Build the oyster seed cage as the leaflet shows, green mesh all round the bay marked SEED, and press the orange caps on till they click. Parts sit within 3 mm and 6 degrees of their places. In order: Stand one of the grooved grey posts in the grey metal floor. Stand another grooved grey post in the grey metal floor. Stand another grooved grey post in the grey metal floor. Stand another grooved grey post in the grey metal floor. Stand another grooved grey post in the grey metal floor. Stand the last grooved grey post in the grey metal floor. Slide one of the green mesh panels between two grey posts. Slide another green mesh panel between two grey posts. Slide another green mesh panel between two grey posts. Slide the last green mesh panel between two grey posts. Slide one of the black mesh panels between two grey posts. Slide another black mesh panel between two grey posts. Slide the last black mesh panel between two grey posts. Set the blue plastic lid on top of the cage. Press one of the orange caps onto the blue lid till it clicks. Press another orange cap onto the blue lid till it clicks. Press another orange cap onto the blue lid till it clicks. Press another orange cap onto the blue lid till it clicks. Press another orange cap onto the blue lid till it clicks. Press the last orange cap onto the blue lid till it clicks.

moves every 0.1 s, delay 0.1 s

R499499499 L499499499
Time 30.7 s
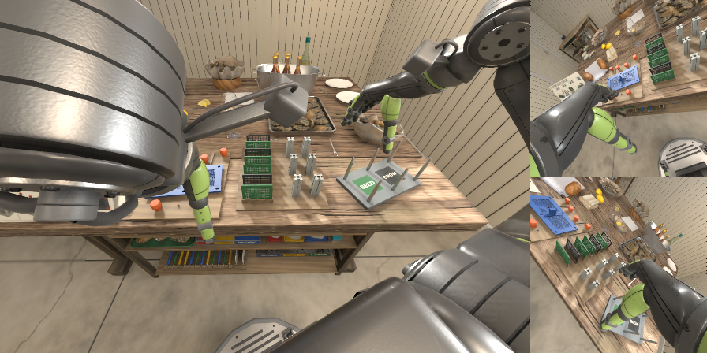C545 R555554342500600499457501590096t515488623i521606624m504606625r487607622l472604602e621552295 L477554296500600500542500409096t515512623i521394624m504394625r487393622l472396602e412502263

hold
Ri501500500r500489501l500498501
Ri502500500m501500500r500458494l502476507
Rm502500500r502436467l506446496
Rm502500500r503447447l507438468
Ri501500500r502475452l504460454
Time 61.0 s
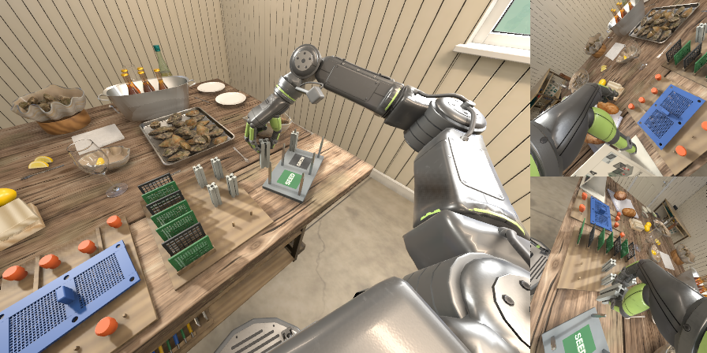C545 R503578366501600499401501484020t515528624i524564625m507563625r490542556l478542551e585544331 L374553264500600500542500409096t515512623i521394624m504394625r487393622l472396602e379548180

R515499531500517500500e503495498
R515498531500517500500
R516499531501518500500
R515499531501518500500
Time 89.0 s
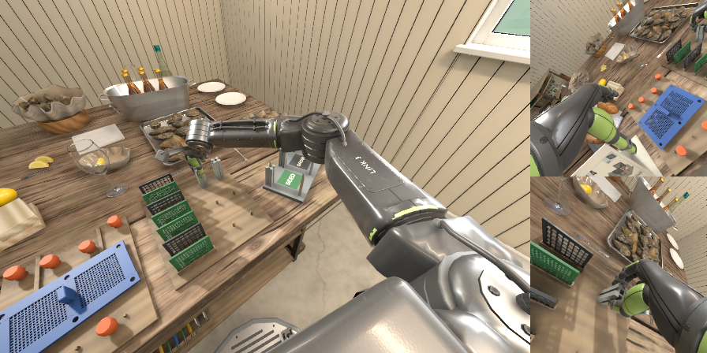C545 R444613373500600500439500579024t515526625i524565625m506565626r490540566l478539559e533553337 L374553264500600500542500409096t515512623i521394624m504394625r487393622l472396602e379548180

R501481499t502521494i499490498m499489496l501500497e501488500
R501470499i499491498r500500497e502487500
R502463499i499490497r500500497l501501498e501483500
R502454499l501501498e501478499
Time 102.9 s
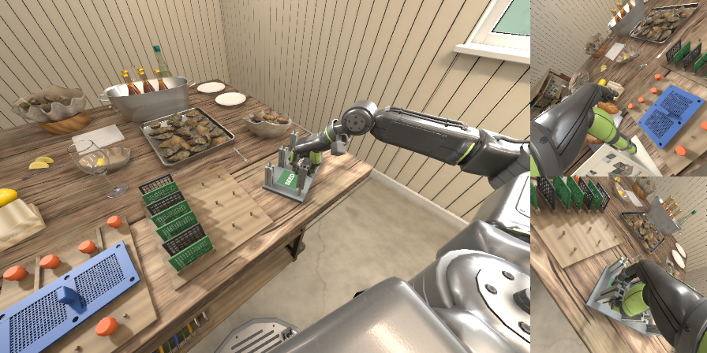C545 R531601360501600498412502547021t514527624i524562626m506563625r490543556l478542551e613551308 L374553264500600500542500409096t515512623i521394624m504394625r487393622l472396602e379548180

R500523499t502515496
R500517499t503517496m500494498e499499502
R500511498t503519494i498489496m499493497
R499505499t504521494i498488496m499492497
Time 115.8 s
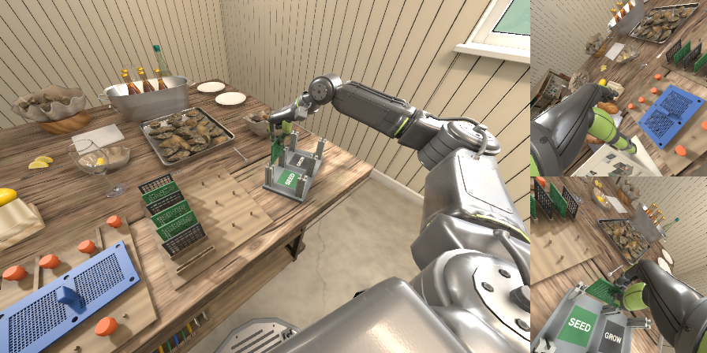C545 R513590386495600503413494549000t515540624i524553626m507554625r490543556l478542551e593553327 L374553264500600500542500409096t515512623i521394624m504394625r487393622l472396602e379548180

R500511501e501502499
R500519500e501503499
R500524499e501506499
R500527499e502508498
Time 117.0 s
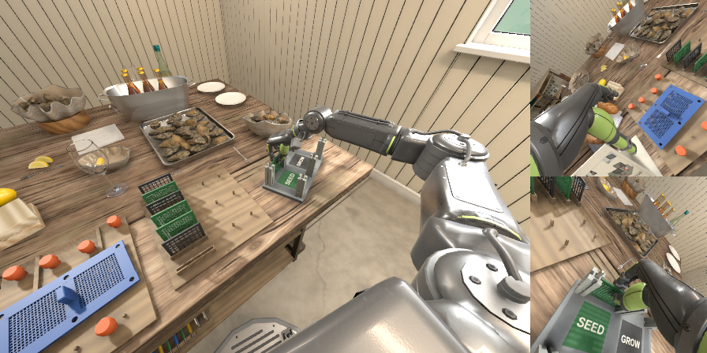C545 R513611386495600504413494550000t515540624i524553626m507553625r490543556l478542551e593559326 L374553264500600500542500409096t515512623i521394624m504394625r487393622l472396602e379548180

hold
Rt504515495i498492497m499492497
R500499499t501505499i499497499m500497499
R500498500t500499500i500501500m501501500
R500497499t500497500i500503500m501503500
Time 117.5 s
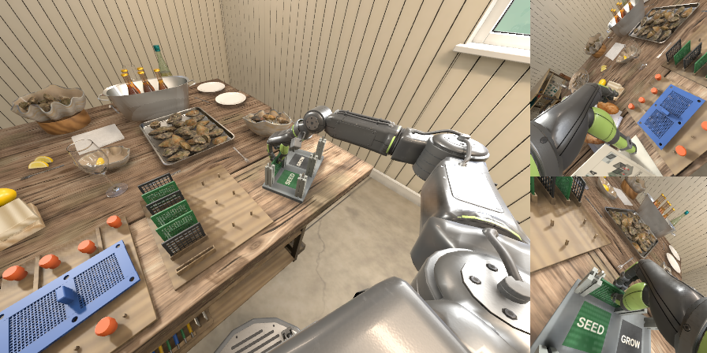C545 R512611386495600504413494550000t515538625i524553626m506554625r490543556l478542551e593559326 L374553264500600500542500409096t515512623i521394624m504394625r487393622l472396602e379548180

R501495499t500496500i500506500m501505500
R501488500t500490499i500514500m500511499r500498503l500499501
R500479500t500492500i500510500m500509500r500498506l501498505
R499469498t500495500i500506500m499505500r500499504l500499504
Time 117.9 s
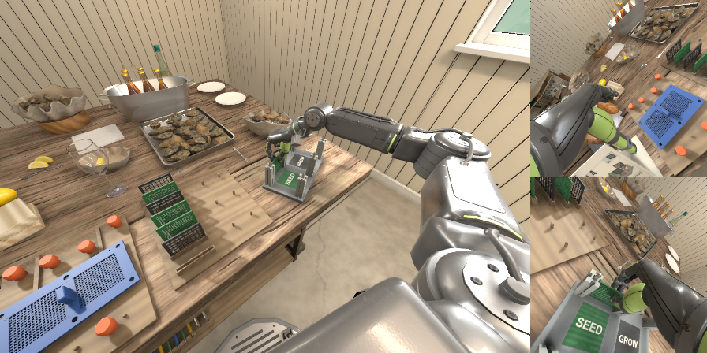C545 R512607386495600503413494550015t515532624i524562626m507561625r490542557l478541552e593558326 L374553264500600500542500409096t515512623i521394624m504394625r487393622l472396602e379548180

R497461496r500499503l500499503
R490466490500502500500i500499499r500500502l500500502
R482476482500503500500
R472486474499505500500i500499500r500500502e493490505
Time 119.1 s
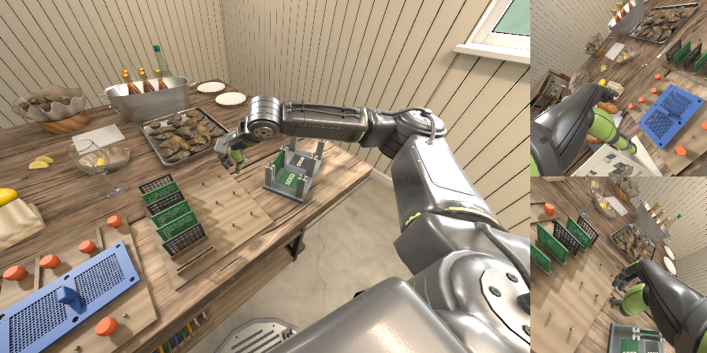C545 R477592354498600502425497566020t515529624i524564626m506564625r490540566l479540559e575551336 L374553264500600500542500409096t515512623i521394624m504394625r487393622l472396602e379548180

R462499464499506500500
R462499464500506500500
R463499464500506500500e448493502
R465501466499506500500
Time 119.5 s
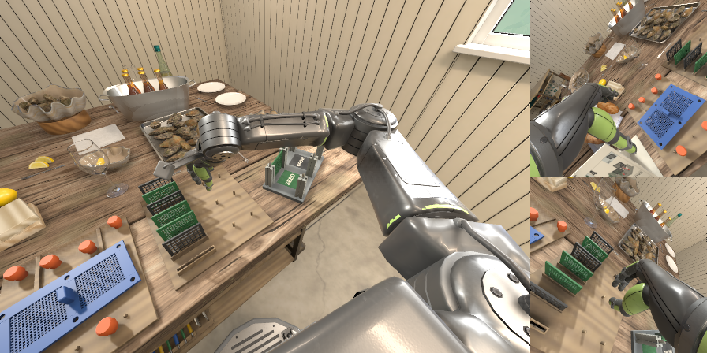C545 R460592338499600501431498572020t515529624i524564626m506564625r490540566l478539560e554550339 L374553264500600500542500409096t515512623i521394624m504394625r487393622l472396602e379548180

R467504468499506499500
R470509471499505500500
R476514477500504500500
R486518486500502500500
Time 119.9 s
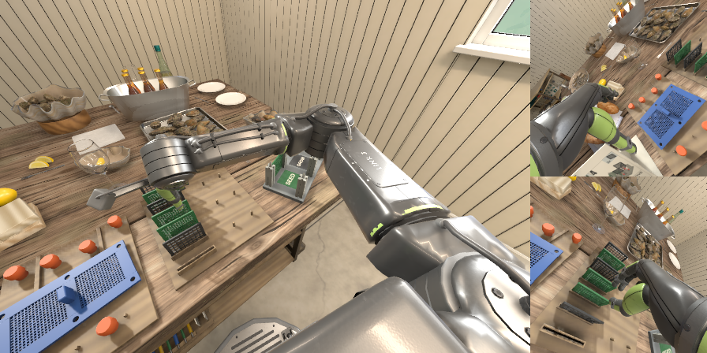C545 R445595325500600500437500578020t515529624i524564626m506564625r490540566l478539560e533549338 L374553264500600500542500409096t515512623i521394624m504394625r487393622l472396602e379548180

R494517493
R499509497
hold
R501500499
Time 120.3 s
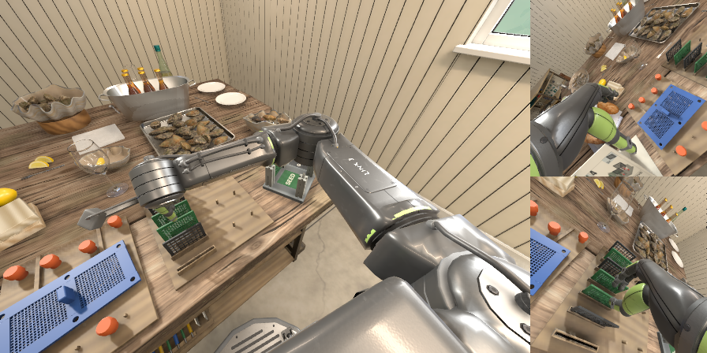C545 R442601322500600500438500579020t515529624i524564626m506564625r490540566l478539560e527553336 L374553264500600500542500409096t515512623i521394624m504394625r487393622l472396602e379548180

hold
R501500500500501500500
R501505500
R501512499500501500500e497502499
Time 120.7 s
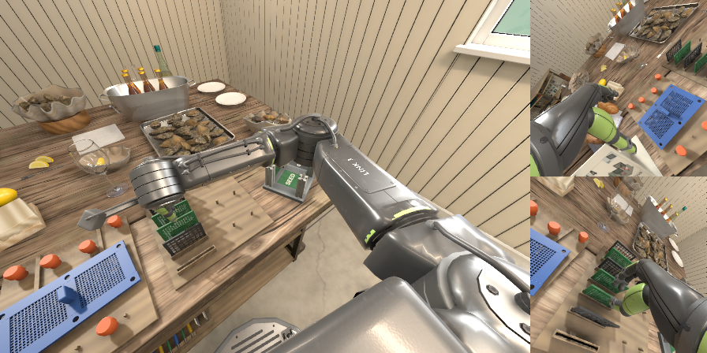C545 R442601322500600500439500579020t515529624i524564626m506564625r490540566l478539560e527553336 L374553264500600500542500409096t515512623i521394624m504394625r487393622l472396602e379548180

R501517499e498505499
R501519499t500505500i500494500m500495500
R501518499
R502515500t500505500i500494500m500495500
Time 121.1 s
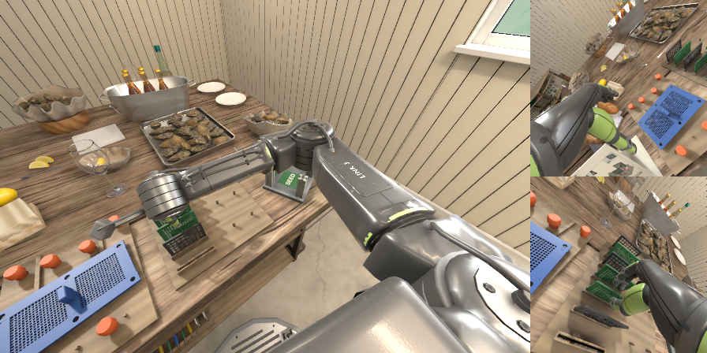C545 R442609321500600500440500580016t515531625i524562626m506562625r490540566l478539560e526556336 L374553264500600500542500409096t515512623i521394624m504394625r487393622l472396602e379548180

R501508500t500505500i500493500m500495500
Rt500505500i500494500m500495500
Rt500505500i500493499m500495500
Rt500505500m500495500
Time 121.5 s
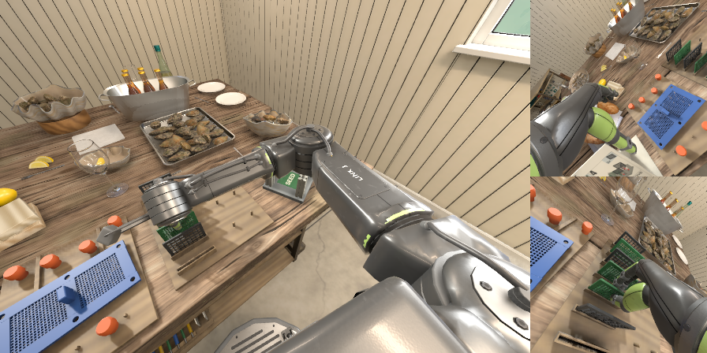C545 R442613321500600500440500580003t515537625i524554626m506556625r490540566l478539560e526559335 L374553264500600500542500409096t515512623i521394624m504394625r487393622l472396602e379548180

Rt500502499i499497499m500499500
Rt501509496i498495498m500497498r500500499l500501499
Rt502517493i497491497m499494496r500500497l501500497
R502497500t502521491i497489495m499492495
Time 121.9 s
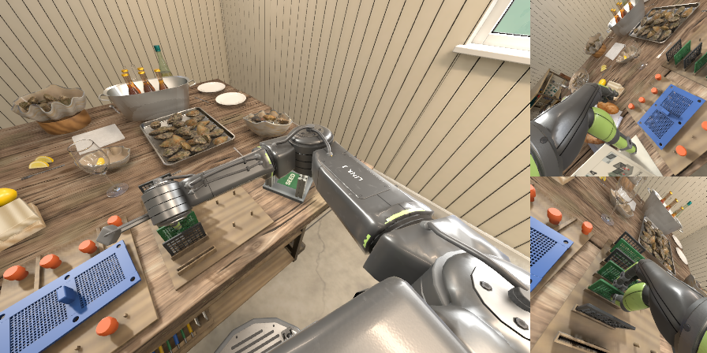C545 R442613321500600500440500580000t515538624i524553626m506553625r490540565l478539559e526559335 L374553264500600500542500409096t515512623i521394624m504394625r487393622l472396602e379548180

R502490500t502519493r500500497l501501497
R501481499r500500497l501501497
R501470499
R501462499r500500497l500500498
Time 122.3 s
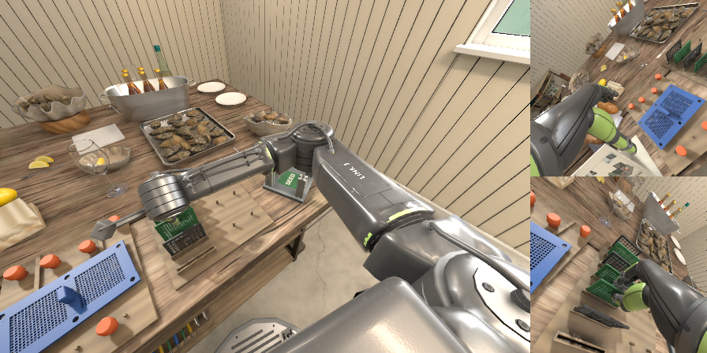C545 R442607321500600500440500580000t515539624i524552625m506553624r490540561l479540555e526557335 L374553264500600500542500409096t515512623i521394624m504394625r487393622l472396602e379548180

R502453499e498473500 Le499500499
R502449500500501500500r500501497l500500498e498469499
R505453502500502500500e501473499
R510462506500503500500
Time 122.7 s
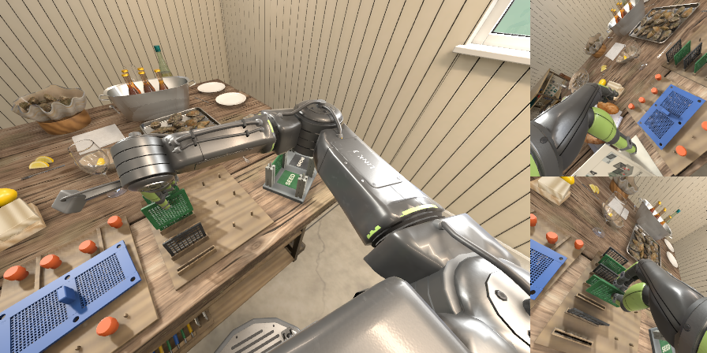C545 R443587322500600500440500580000t515539624i524552625m506553624r490540558l479540553e526546336 L374553264500600500542500409096t515512623i521394624m504394625r487393622l472396602e379548180

R520475514500507500500r499501499l500501499
R530486522500510500500
R538494528500513500500
R542497532501515500500r500501499l500501499e535499506
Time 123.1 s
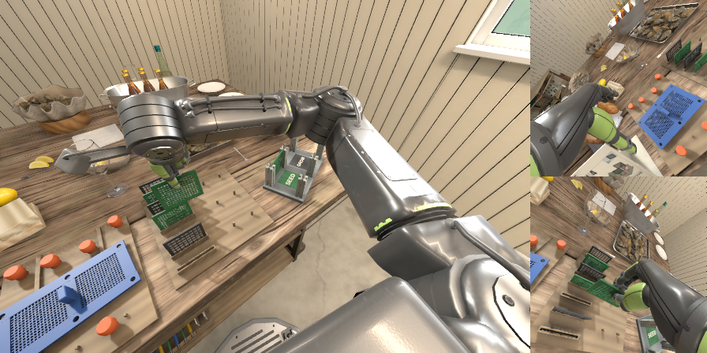C545 R455578331500600500453500588000t515539624i524552625m506553624r490541557l478541552e537541338 L374553264500600500542500409096t515512623i521394624m504394625r487393622l472396602e379548180

R543499533501515500500e536499504
R543499532501515500500e535499502
R543499532501516500500
R543499533501516500500
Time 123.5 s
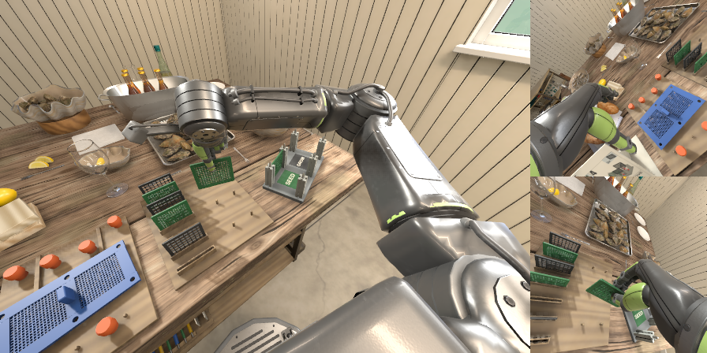C545 R471578344500600502472498596000t515539624i524552625m506553624r490542556l478542551e549541339 L374553264500600500542500409096t515512623i521394624m504394625r487393622l472396602e379548180

R543500533501515500500
R543499533501515500500
R543499532501516500500e529501495
R544499532501516500500e527501494
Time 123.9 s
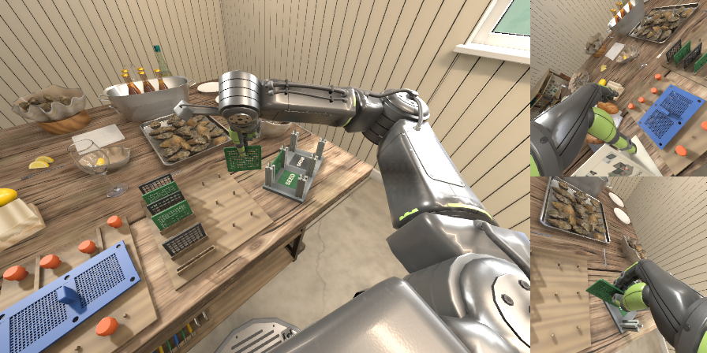C545 R489578358500600503495497600000t515539624i524552625m506553624r490542556l478542551e564543338 L374553264500600500542500409096t515512623i521394624m504394625r487393622l472396602e379548180

R544498532501515500500e526501493
R544499533501515500500e525501492
R543499533501516500500e520501493
R542499532501516500500e519501493
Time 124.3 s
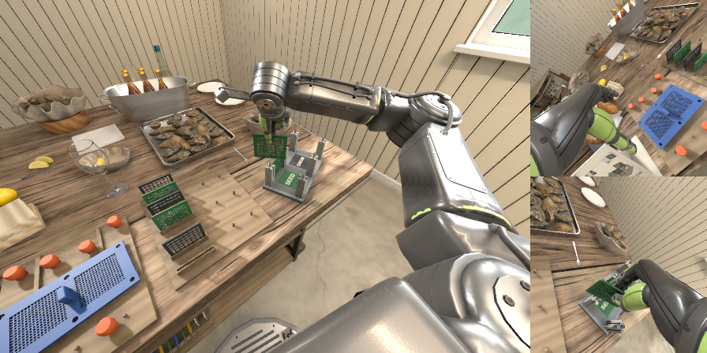C545 R508578373501600504519496598000t515539624i524552625m506553624r490542556l478542551e576543335 L374553264500600500542500409096t515512623i521394624m504394625r487393622l472396602e379548180

R541500531501515500500
R540502529501514500500
R535506526501512500500
R530510522501510500500
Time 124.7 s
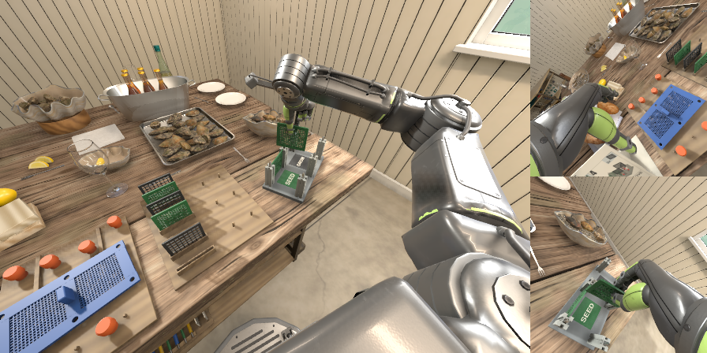C545 R525579387502600504540496591000t515539624i524552625m506553624r490542556l478542551e583544332 L374553264500600500542500409096t515512623i521394624m504394625r487393622l472396602e379548180

R520514515501507500500
R511514508501504500500
R505508503
R502502500
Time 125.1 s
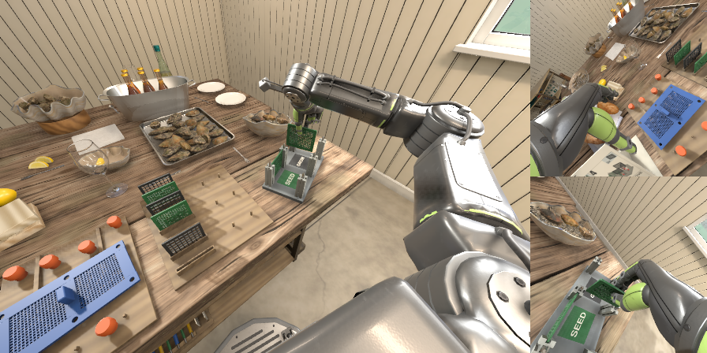C545 R533585393502600504548495587000t515539624i524552625m506553624r490542556l478542551e585547331 L374553264500600500542500409096t515512623i521394624m504394625r487393622l472396602e379548180

hold
hold
R500502500499501500500
R500506502497501500500
R500508503497501501500
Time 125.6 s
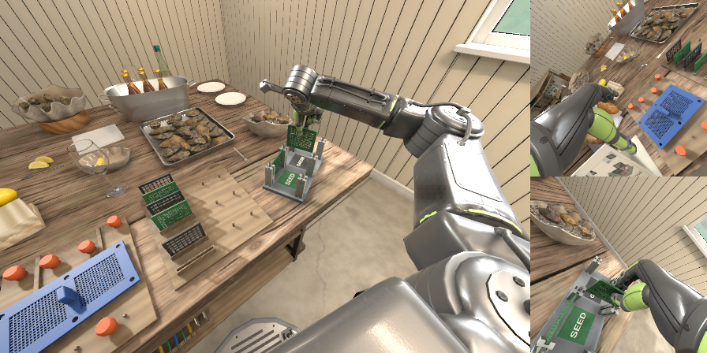C545 R533585393502600504549495587000t515539624i524552625m506553624r490542556l478542551e585547331 L374553264500600500542500409096t515512623i521394624m504394625r487393622l472396602e379548180

R500508502497500501500
R501509500
R501508499
hold
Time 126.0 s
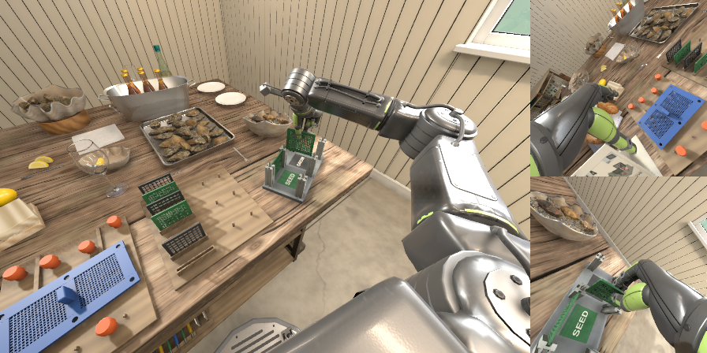C545 R532589394502600500549499587000t515539624i524552625m506553624r490542556l478542551e584549332 L374553264500600500542500409096t515512623i521394624m504394625r487393622l472396602e379548180

R500500499
hold
hold
R501505500500500501500
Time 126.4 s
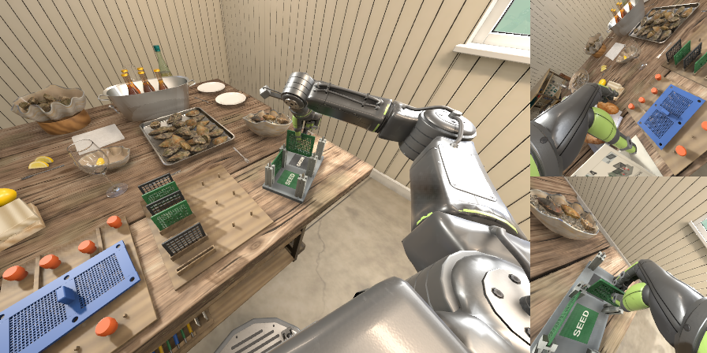C545 R532591394502600500549499587000t515539624i524552625m506553624r490542556l478542551e584549332 L374553264500600500542500409096t515512623i521394624m504394625r487393622l472396602e379548180

R501511501e501502499
R501518500500501501500e502503499
R501523499
R501526499t502519492m500493497r500501499
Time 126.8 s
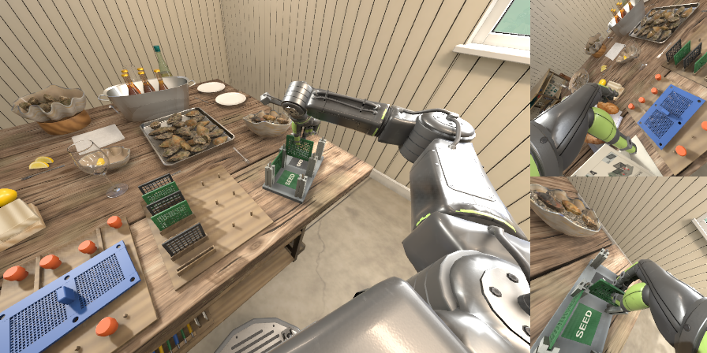C545 R532597394500600500550500587000t515539624i524552625m506553624r490542556l478542551e585550332 L374553264500600500542500409096t515512623i521394624m504394625r487393622l472396602e379548180

R500527500
R500524500
R500519499
R500513499
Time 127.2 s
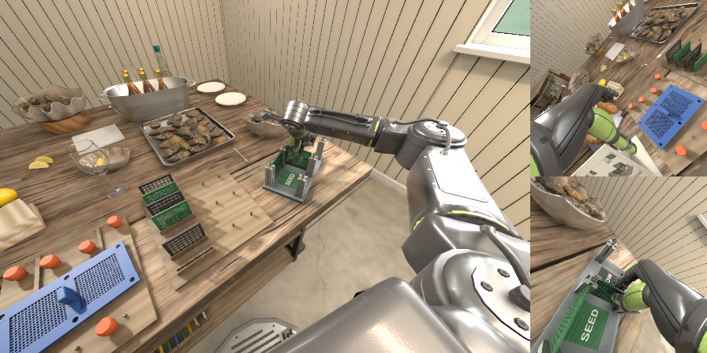C545 R532609394500600500550500587000t515539624i524552625m506553625r490543556l478542551e584555331 L374553264500600500542500409096t515512623i521394624m504394625r487393622l472396602e379548180

R500508499
R500504500
hold
hold
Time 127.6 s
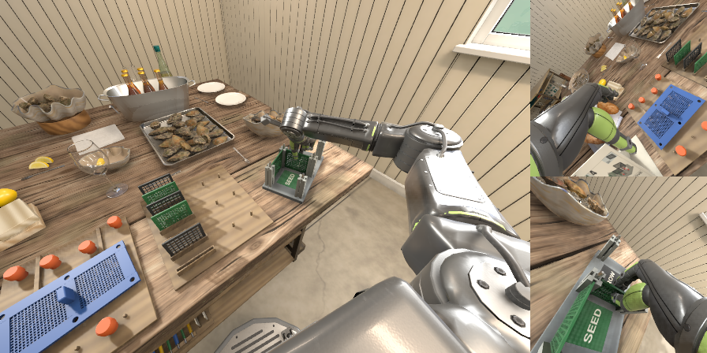C545 R532612394500600500550500586000t515539624i524552625m506553625r490543556l478542551e584557332 L374553264500600500542500409096t515512623i521394624m504394625r487393622l472396602e379548180

R500499499t501514495i498492497m500494497
R500498499t500505499i499497499m500498499
R501496500t500499500i500501500m500501500
R501494500t500497500i500503500m500503500
R500488499t500495500i500505500m500505500
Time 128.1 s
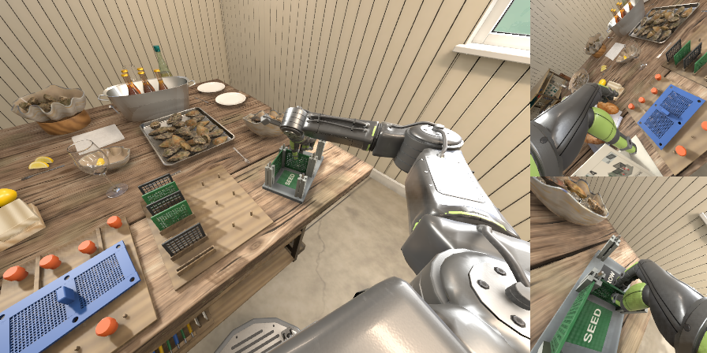C545 R532611394500600500550500587001t514538624i524553626m507554625r490543556l478542551e584557331 L374553264500600500542500409096t515512623i521394624m504394625r487393622l472396602e379548180

R500481499t500490500i501512500m500510500r500499504l501498502
R500470498500499500500t501493500i500509500m500508500r500499503l501497503e500487501
R497463496r500498507l500499504e500483501
R490466492500496500500r500499504l500499503
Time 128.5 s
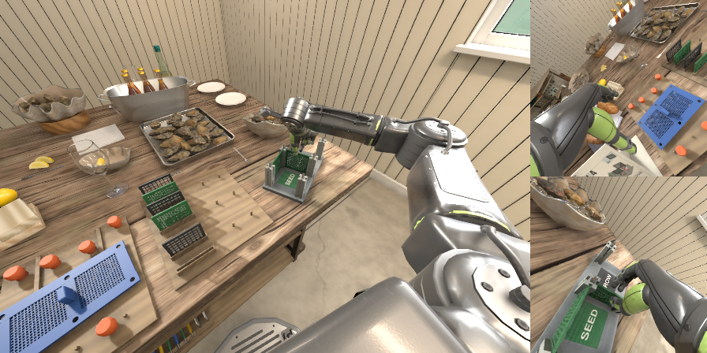C545 R532603393500600500550500587018t514530624i524563626m507563625r490542558l479540553e585554331 L374553264500600500542500409096t515512623i521394624m504394625r487393622l472396602e379548180

R481475487499493500500
R471486481499490500500r500500502l500500502
R462495475500487500500r500500502
R458499472500485500500r500500502l501500502
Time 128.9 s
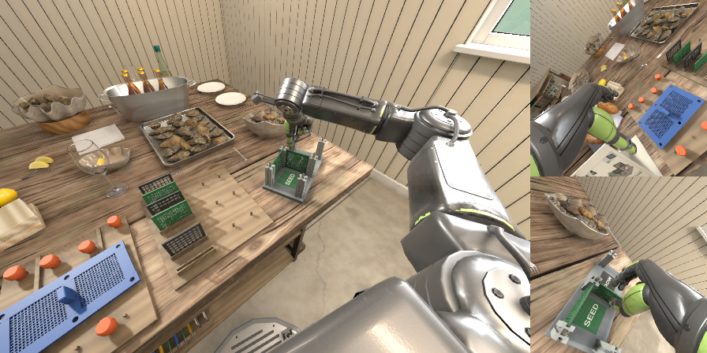C545 R523592388500600499541501591020t515529624i524564626m507564625r490541562l478539556e582549333 L374553264500600500542500409096t515512623i521394624m504394625r487393622l472396602e379548180

R458499472500485500500r500500502l501500502e481498507
R458499472500485500500r500500502e480497507
R457499472500485500500l500500502e479498507
R457500472500485500500e476500507
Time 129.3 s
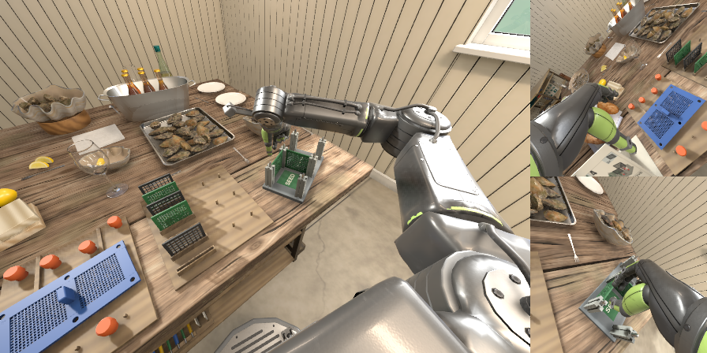C545 R505592376501600500519500598020t515529624i524564626m507564625r490541565l479539558e575549336 L374553264500600500542500409096t515512623i521394624m504394625r487393622l472396602e379548180

R458499472500485501500e475498506
R458499472500485501500
R458499472500485500500
R458499472500485500500
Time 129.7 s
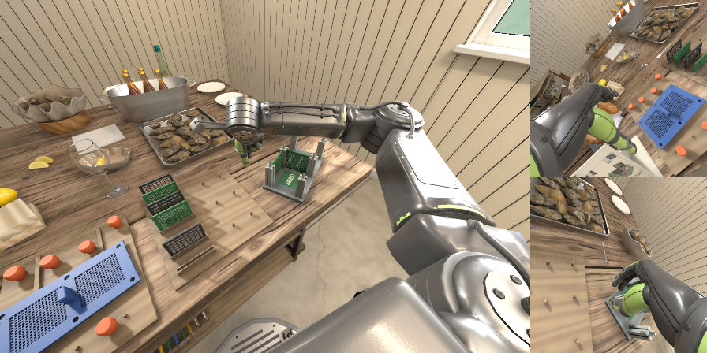C545 R486592364500600500496500600020t515529624i524564626m507564625r490541566l479539560e563548338 L374553264500600500542500409096t515512623i521394624m504394625r487393622l472396602e379548180

R458499472500485501500
R458499472500485500500e468499501
R458499472500485500500e465497499
R458499472500485500500e467499498
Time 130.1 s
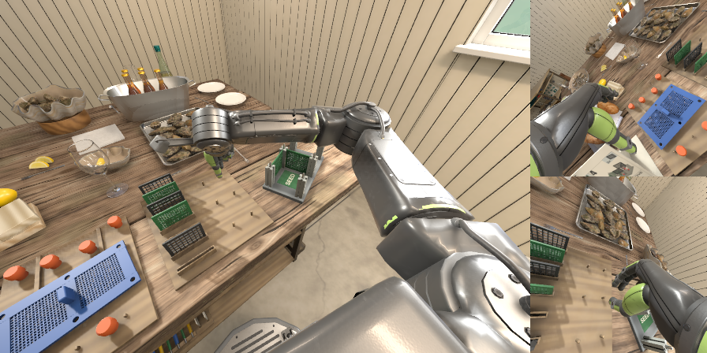C545 R467592351501600500473500596020t515529624i524564626m507564625r490541566l479539560e549549339 L374553264500600500542500409096t515512623i521394624m504394625r487393622l472396602e379548180

R459500472499485501500e467501496
R460501473500486501500e466499494
R463504474500487500500
R467508478500488500500
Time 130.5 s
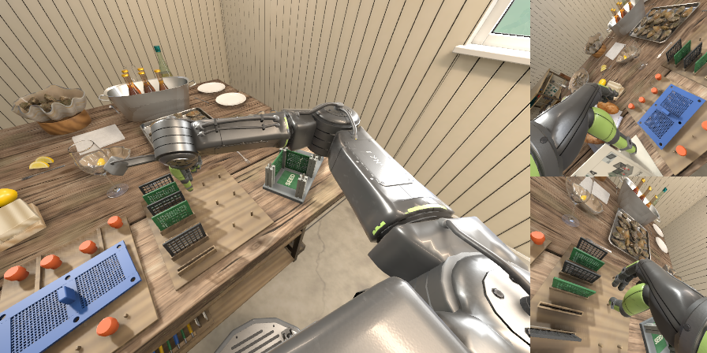C545 R448593339501600500452500588020t515529624i524564626m507564625r490541566l479539560e534548338 L374554264500600500542500409096t515512623i521394624m504394625r487393622l472396602e379548180

R473513482500490501500
R484517488500493501500
R493516494
R498509498
